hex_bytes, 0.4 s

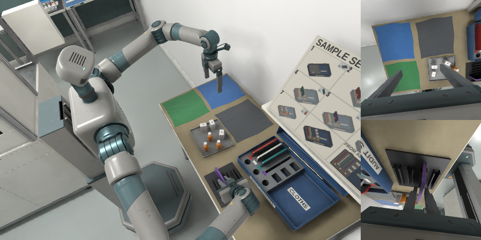R 24 1014 425, -27 73 63, -92 0 -40, 24. L 33 809 893, 0 100 0, 40 0 -91, 128. Base. Camera 1078, -14 77 63, 98 18 0

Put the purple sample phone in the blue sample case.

8088078077FA7F97FAFFF800800800800800800000800800800
